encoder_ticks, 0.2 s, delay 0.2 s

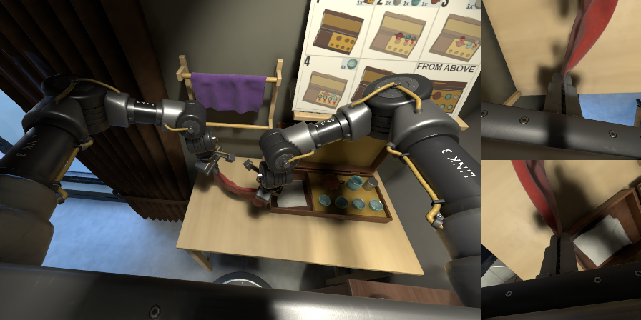R joints 91 6 -115 113 -67 -23 128, 446 -53 167, 24 5 -97, 90 -39 20, 2. L joints 88 22 -109 101 -64 -15 53, 532 139 168, 18 -8 -98, -90 40 -20, 2. Torso joints 887. Base. Head 5 52. Camera 126 7 757, 62 5 -78, 8 -100 0
3079,2112,735,3335,1284,1783,3508,2,3047,2299,805,3194,1323,1878,2650,2,887,0,0,2048,2099,2634

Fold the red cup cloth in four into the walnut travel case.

3064,2104,730,3323,1273,1803,3541,4,3034,2277,800,3161,1325,1894,2614,4,888,0,0,2048,2099,2634
